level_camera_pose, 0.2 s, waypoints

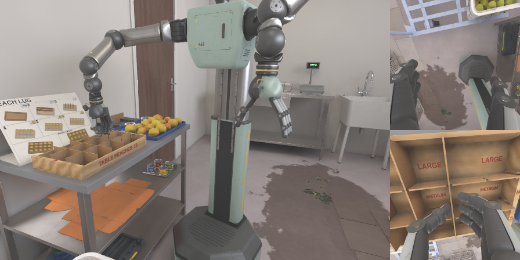R -450 318 1058, 4 99 11, 37 -12 92, 12, tips 0 -16 145, 23 14 147, 0 14 147, -23 14 146. L 200 166 643, 0 100 0, -81 0 58, 126, tips 0 76 145, 23 -74 147, 0 -74 147, -23 -74 147. Base. Camera 421, 1 27 96, 100 -2 0
R388580514504599511537488592012t500500500i500500500m500500500r500500500 L550542411500600500419500558126t500500500i500500500m500500500r500500500 B500500500

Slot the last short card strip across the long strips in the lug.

R386575521504599511544488589008t500504499i500498499m500497499r500499500 L550541411500600500419500558126
